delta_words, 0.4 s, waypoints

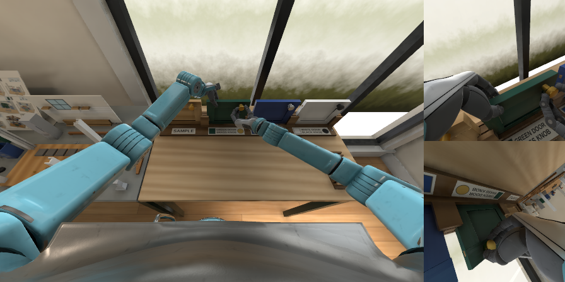R 140 470 496, -1 0 100, -88 47 0, 21, tips 15 26 125, 24 62 126, 6 63 125. L 20 460 534, 43 90 0, 0 0 -100, 13, tips 14 -33 124, 22 -61 126, 5 -61 125. Base. Head 0 56. Camera 632, 0 83 56, 100 0 0

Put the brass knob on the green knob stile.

R right 1 up 1 away 1 tipright 47 open 11t500497500i500509499m500507501 L left 1 down 2 tipaway 0 close 13t501472489i498517493m500513494 B500500500
